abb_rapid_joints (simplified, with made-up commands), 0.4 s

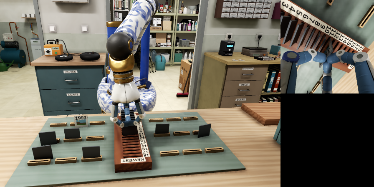R joints -36 34 -54 99 38 63 -30, 535 -2 87, 6 9 -99, 100 -2 6, 2, tips 0 -11 132, 6 4 132, -6 4 132. Torso joints 508. Base. Camera 1072 -52 414, -92 15 -37, 15 99 2
MoveAbsJ [-36.3,34.0,-54.2,99.0,37.8,62.7,-29.9], v10, fine, tool0;
g_MoveTo 1.6;
Set_thumb [0.0,-11.0,132.1];
Set_index [6.4,4.3,131.7];
Set_middle [-6.5,4.1,132.2];
Set_torso [508.3];
Set_base [0.0,0.0,0.0];

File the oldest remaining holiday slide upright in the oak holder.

MoveAbsJ [-39.1,35.6,-55.0,100.4,36.2,59.1,-27.9], v40, fine, tool0;
g_MoveTo 0.0;
Set_thumb [0.0,-4.6,128.0];
Set_index [-0.6,-1.6,125.7];
Set_middle [-0.4,-2.8,126.2];
